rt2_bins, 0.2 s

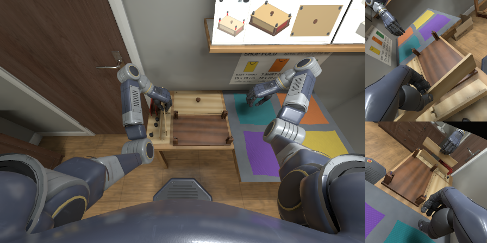R 521 -373 172, -1 1 -100, 1 100 1, 15, tips 15 32 124, 21 62 125, 3 62 125, -13 62 122, -27 64 109. L 500 96 162, 0 0 -100, 1 100 0, 0, tips 17 -41 124, 22 -56 126, 5 -54 125, -13 -53 122, -28 -52 109. Base. Head 0 60. Camera 101 -1 725, 50 0 -87, 0 -100 0

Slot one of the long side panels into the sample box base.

0 128 128 128 128 128 128 215 128 128 128 128 128 128 128 128 128 128 128 128 128 128 128 129 119 129 127 128 142 255 127 128 128 128 128 128 128 128 128 128 128 128 128 128 128 128 128 128 128 128
